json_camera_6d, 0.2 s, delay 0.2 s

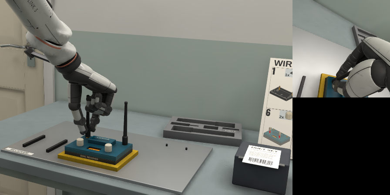R -161 80 1009, -4 97 23, 67 -15 73, 0, tips 22 51 176, 23 81 178, 9 64 89, -14 61 79, -31 59 72. Base. Camera 396, 4 -97 -24
{"arm": {"position": [-0.161, 0.080, 1.009], "rotation": [-0.741, -0.185, 0.646, 0.671, -0.147, 0.727], "gripper": 0.000, "thumb": [0.022, 0.051, 0.176], "index": [0.023, 0.081, 0.178], "middle": [0.009, 0.064, 0.089], "ring": [-0.014, 0.061, 0.079], "little": [-0.031, 0.059, 0.072]}, "base": [0.000, 0.000, 0.000]}

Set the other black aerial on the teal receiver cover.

{"arm": {"position": [-0.159, 0.082, 1.009], "rotation": [-0.183, -0.225, 0.957, 0.983, -0.009, 0.186], "gripper": 0.000, "thumb": [0.023, 0.068, 0.171], "index": [0.025, 0.066, 0.173], "middle": [0.009, 0.064, 0.089], "ring": [-0.014, 0.061, 0.079], "little": [-0.030, 0.059, 0.072]}, "base": [0.000, 0.000, 0.000]}
